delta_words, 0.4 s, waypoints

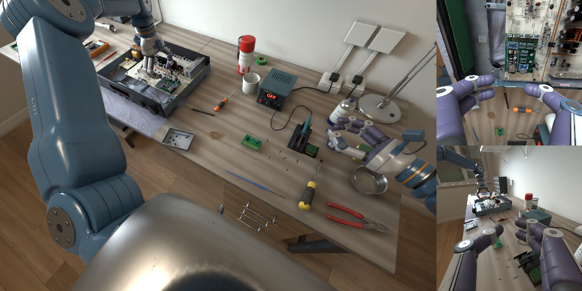R 295 366 268, -56 17 81, 82 0 57, 19, tips 0 -18 145, 12 17 147, -12 18 147. L -226 470 627, 9 99 -5, 52 -1 86, 44, tips 0 31 131, 12 -30 133, -12 -30 132. Camera 606, -1 86 52, 100 1 0

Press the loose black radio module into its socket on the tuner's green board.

R right 0 open 1t500499500i500501499m500501500 L right 2 up 65 near 50 tipaway 3 cw 5 tipleft 6 open 25t500514513i500486512m500486512
